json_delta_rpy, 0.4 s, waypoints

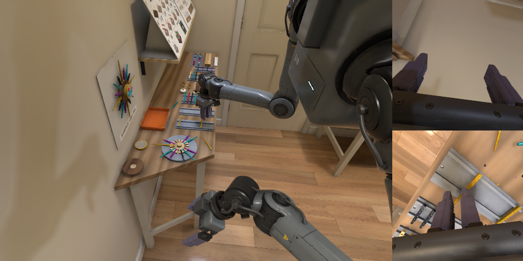R 327 -419 61, 0 1 -100, 67 75 0, 16. L 330 210 156, 56 0 -83, 0 100 0, 94. Base. Camera 305 520 794, 5 -74 -67, -100 -9 3

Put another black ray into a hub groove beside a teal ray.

{"right": {"position": {"x": -20.3, "y": -66.3, "z": 1.2}, "rotation": {"roll": -0.5, "pitch": -0.1, "yaw": -33.8}}, "left": {"position": {"x": 0.1, "y": -0.2, "z": 0.0}}, "base": {"forward": -0.1, "left": -0.2, "turn_left": 0.0}}
